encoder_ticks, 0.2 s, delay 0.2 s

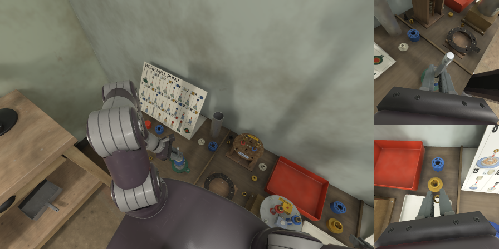R joints 78 58 25 82 78 37 24, 273 -571 117, 59 4 -81, 9 -100 1, 18. L joints 39 29 70 83 73 42 -3, 308 206 126, 23 -64 -73, -94 -34 0, 16. Torso joints 819. Base. Head 24 56. Camera 6 28 923, 51 23 -83, 41 -91 0
2938,2704,2338,2983,2931,2464,2316,18,2496,2379,2846,2992,2877,2530,2016,16,819,0,0,2048,2321,2685

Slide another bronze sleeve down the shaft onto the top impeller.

2906,2616,2388,3064,2961,2464,2248,14,2496,2378,2845,2993,2875,2528,2017,12,819,0,0,2048,2321,2685
